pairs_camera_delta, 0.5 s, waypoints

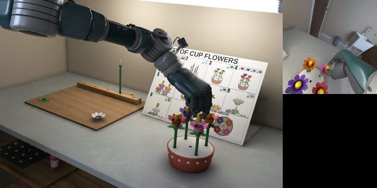R 159 54 920, 16 89 43, 77 16 -62, 2, tips 15 35 125, 15 60 126, 6 44 66, -10 41 59, -22 41 54. Base. Camera 543, 3 -94 -34

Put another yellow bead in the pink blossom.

position x=+1 y=+5 z=+2 grip=-1 thumb thumb_x=+1 thumb_y=+8 thumb_z=-3 index index_x=+1 index_y=-8 index_z=-2 middle middle_x=+0 middle_y=+0 middle_z=+0 ring ring_x=+0 ring_y=+0 ring_z=+0 little little_x=+0 little_y=+0 little_z=+0
